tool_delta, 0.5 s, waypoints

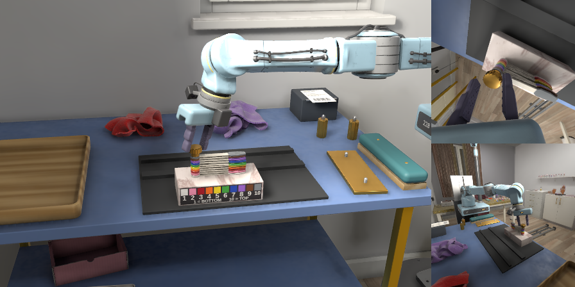R -25 421 943, -26 97 -5, 69 22 69, 38. Camera 547, 0 41 91, 100 -1 0

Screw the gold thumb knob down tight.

R513494500500509403500
